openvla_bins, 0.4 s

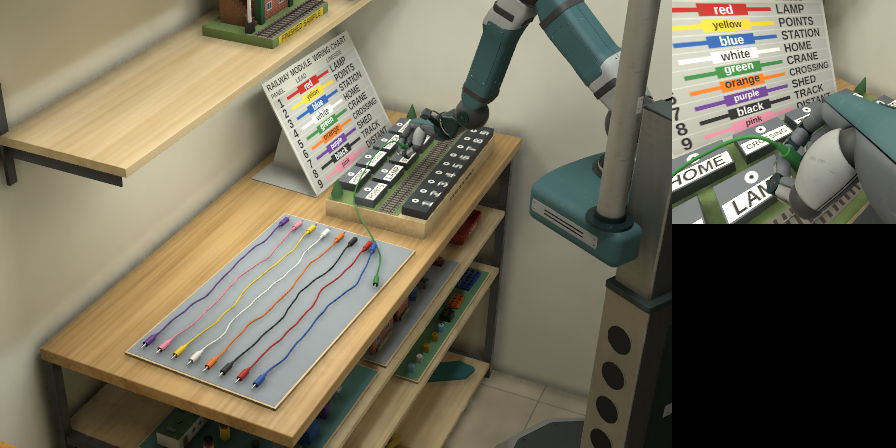R 150 -165 2531, -61 72 33, -16 -52 84, 0, tips 17 40 106, 19 50 108, 7 45 63. Base. Camera 2102, 0 -85 -52

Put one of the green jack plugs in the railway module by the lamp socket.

128 128 128 127 128 129 0 128 129 128 128 127 127 128 128 128 128 128 128
